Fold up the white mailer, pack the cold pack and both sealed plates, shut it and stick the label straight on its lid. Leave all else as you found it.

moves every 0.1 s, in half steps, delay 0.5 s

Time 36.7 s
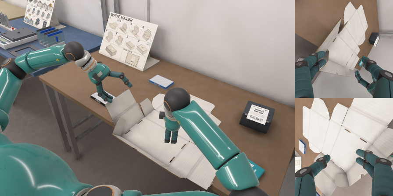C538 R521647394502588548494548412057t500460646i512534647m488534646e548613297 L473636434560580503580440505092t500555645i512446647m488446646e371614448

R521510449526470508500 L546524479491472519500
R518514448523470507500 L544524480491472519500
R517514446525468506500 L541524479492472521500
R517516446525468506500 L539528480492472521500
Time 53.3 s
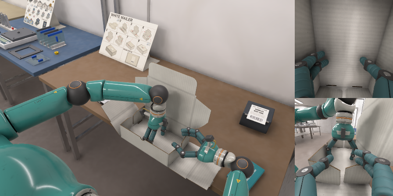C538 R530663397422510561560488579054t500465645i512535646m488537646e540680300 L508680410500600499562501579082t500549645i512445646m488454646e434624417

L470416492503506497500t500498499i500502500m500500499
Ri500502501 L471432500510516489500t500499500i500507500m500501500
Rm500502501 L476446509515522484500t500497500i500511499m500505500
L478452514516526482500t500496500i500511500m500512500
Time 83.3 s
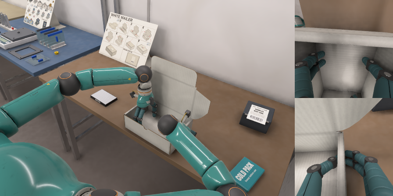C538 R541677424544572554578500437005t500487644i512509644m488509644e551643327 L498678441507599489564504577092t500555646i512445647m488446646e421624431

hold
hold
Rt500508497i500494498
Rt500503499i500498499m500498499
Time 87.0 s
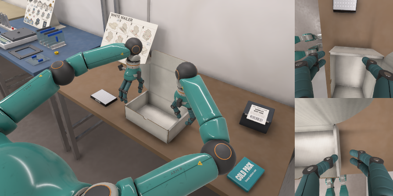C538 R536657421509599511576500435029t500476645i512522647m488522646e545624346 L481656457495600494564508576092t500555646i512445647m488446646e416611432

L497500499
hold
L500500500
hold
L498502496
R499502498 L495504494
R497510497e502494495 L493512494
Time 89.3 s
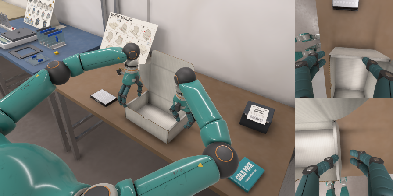C538 R535661420508599513576502435028t500478644i512522647m488522646e546623343 L480661456497600496565505576093t500556645i512445647m488446646e411613436

R504526500
Lt500498501
Rt500493503
R504522500 L498520501
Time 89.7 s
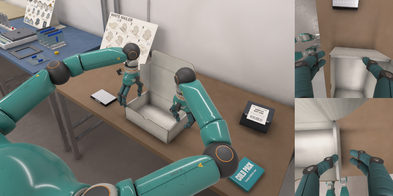C538 R535661420509599513576502435027t500478645i512522647m488522646e546623343 L480661456497600496565505576093t500556645i512445647m488446646e411614436

R504506500e497500503 L498504501494500507500t500497501e513496490
R504484500497500497500t500493502e494484505 L498482501e513476485
R501462502e491466504 L498458501t500496501e516458477
R499446498t500501499e490458502 L497446497t500499500e514452474
R497448499t500504498e489458500 L498448496t500501500e513452475
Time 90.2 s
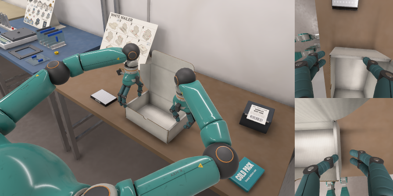C538 R535661420508599513576502435028t500478645i512522647m488522646e546624343 L480661456498600496565504576094t500557645i512445647m488446646e411614436

R500468500t500505498e489466500 L500468500e512464477
R503488501498500501500e490472498 L502490504e512476477
R501506502e494490501 L501506502498500501500
R500510500498500501500 L500510500
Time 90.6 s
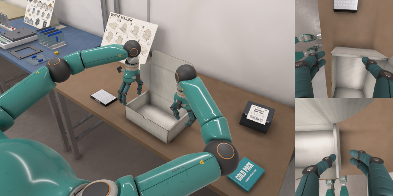C538 R535655420509599512576501435034t500471648i512522647m488522646e545617343 L480654456495600494565507576091t500554646i512445647m488446646e413605432

hold
hold
hold
R520500480498502501500t500492500i500508500m500508500 L477500488500502500500
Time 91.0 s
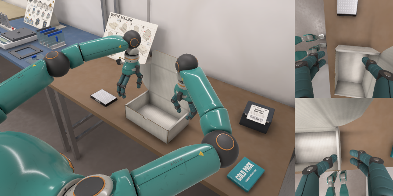C538 R535649420509599511576500435030t500476646i512522647m488522646e543611343 L480648456495600494565508576092t500555646i512445647m488446646e415600428

R540502462499504503500t500484500i500517500m500516500 L452502478500504500500
R546500452497504503500t500477500i500524500m500524500 L440500475500506500500
R555500442497504503500t500474500i500527500m500527500 L425500475500512500500
R569502429495506504500t500474500i500528500m500528500 L408502480501520497500
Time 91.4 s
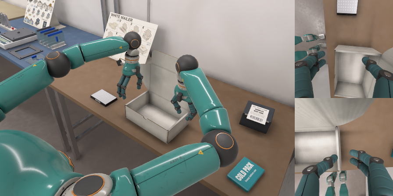C538 R535650420509599511576500435029t500476645i512522647m488522646e543612343 L480649456494600493565509576092t500555646i512445647m488446646e416600428

R575500424495506504500m500520500 L396504484501524497500
R577500423495506504500t500488499 L391502483499524498500
R576500421495506504500 L391502483499524498500
R576500421495506504500 L394502484500524500500
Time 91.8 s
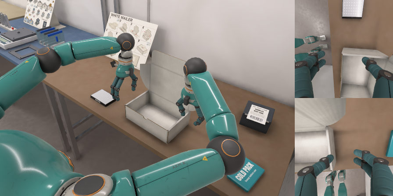C538 R543650412508599509575500434065t500458646i512540647m488540647e546612333 L470649451494600494568508573092t500555646i512445647m488446646e397599439

R577500423495506504500t500499500 L394502484500524500500
R577502423495506504500 L394502484499524498500
R576510421495508504500 L392502485499526498500
R572520426495508504500 L394502484500526500500
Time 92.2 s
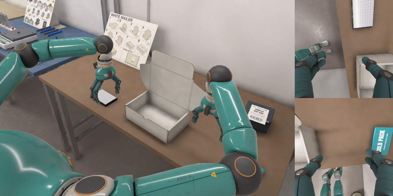C538 R560650396505600506572501430111t500436646i512563647m488563647e550610319 L448650447496600496579505561092t500555646i512445647m488446646e372599445

R554550445 L394502484500524500500
R531582471 L394502484500524500500
R510572489 L394502484500524500500
R502532499 L397502485501524497500
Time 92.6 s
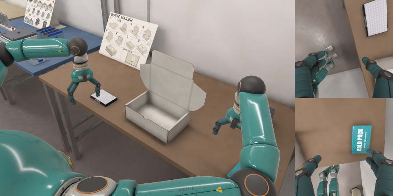C538 R577651379501600502568501427113t500434645i512564647m488564647e550608308 L425650444497600498589503546092t500555646i512445647m488446646e348599442

L394502484501524497500
L396502484499524498500
L427502489500516500500
L470500496
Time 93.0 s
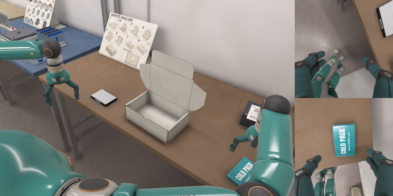C538 R587663369500600500566501425113t500434645i512564647m488564647e550611304 L402651440498600499596502528092t500555646i512445647m488446646e325598432

hold
hold
R500534500
R501566502500498500500
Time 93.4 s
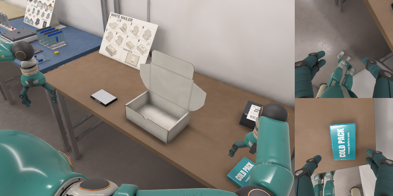C538 R586665369500600501566501425113t500434645i512564647m488564647e550611304 L379651437501600500599499511092t500555646i512445647m488446646e306593414

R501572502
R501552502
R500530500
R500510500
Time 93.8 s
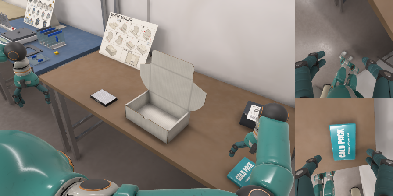C538 R587665369500600501566501425113t500434645i512564647m488564647e550612304 L378651437500600500599500510092t500555646i512445647m488446646e306593413

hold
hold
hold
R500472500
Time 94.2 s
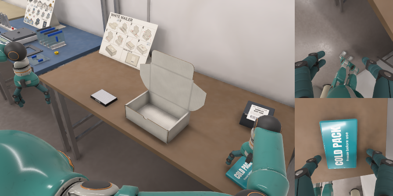C538 R587679370500600501567501426114t500433645i512564647m488564647e551616304 L378651437500600500599500510092t500555646i512445647m488446646e306593414

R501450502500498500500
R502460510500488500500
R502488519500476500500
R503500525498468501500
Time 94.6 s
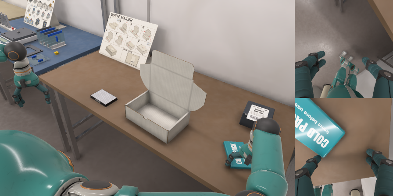C538 R587679370500600501567500426113t500434645i512564647m488564647e551616304 L378651437500600500599500510092t500555646i512445647m488446646e306593414

R504500524500468500500
R504500523500468500500
R504500523500468500500
R505502522500468500500
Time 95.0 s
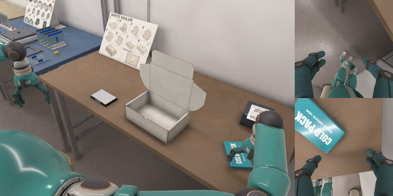C538 R587672371500600501571500430113t500434645i512564647m488564647e551615306 L378651437500600500599500510092t500555646i512445647m488446646e306593414

R504508518500472500500
R501528513500482500500
R501544508
R502532504
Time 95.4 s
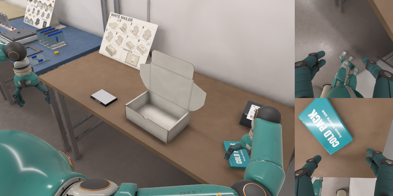C538 R588672376500600500586500449113t500434645i512564647m488564647e551617312 L378651437500600500599500510092t500555646i512445647m488446646e306593414

hold
R500500500
hold
R500496500
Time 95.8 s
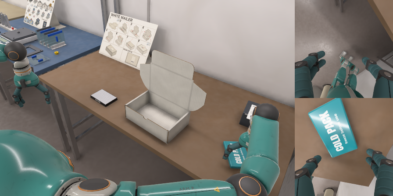C538 R588676380499600500594501465113t500434645i512564647m488564647e550620316 L378651437500600500599500510092t500555646i512445647m488446646e306593414

R500474500
R501452502500498500500
R501462513500488500500
R501488526500476500500
R501502532500470500500
